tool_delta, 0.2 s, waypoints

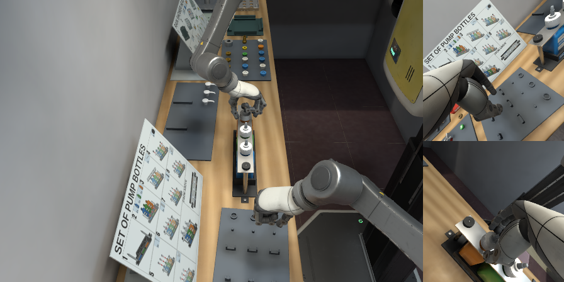R 85 756 892, 0 100 -1, 97 0 22, 46, tips 14 20 134, 26 81 136, 7 82 135, -11 44 71. L 119 747 473, 0 100 0, 95 0 -30, 12, tips 15 -31 134, 16 -71 136, 7 -47 80, -11 -44 71. Base. Camera 1760, -3 70 71, 100 4 0

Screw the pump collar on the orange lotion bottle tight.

R499499500499501446499t500500500i500500500r499500499 L501500500500500500501t500501500i500501500m500500500r500500500 B500500500
